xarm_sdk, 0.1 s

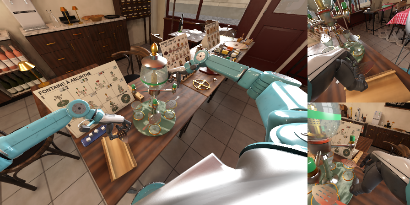R 544 -339 179, -18 47 -87, 93 38 1, 25, tips 16 19 107, 17 75 108, 6 43 74. L 412 3 96, -45 -1 -89, -18 98 8, 21, tips 17 -22 107, 17 -71 108, 6 -44 67. Base. Camera 149 -36 573, 60 -30 -74, -45 -89 0
right.set_servo_cartesian([543.9, -338.5, 178.7, 179.3, -30.1, 112.6])
right.set_gripper_position(223)
right.move_thumb(15.8, 18.9, 106.8)
right.move_index(16.6, 74.8, 107.9)
right.move_middle(6.4, 43.5, 73.7)
left.set_servo_cartesian([411.8, 2.5, 95.8, 175.1, -26.1, -167.5])
left.set_gripper_position(186)
left.move_thumb(16.5, -21.5, 106.6)
left.move_index(16.7, -71.4, 107.8)
left.move_middle(6.3, -43.8, 67.1)
base.move(0.0, 0.0, 0.0)

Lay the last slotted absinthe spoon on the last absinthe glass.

right.set_servo_cartesian([543.8, -338.4, 178.7, 179.3, -30.1, 112.6])
right.set_gripper_position(228)
right.move_thumb(15.5, 18.5, 106.0)
right.move_index(15.9, 74.7, 108.3)
right.move_middle(6.4, 43.6, 73.3)
left.set_servo_cartesian([422.2, -5.0, 103.7, 175.1, -26.1, -158.0])
left.set_gripper_position(165)
left.move_thumb(16.4, -23.2, 105.4)
left.move_index(16.8, -69.1, 107.1)
left.move_middle(6.3, -43.7, 67.2)
base.move(0.3, -0.1, 0.0)
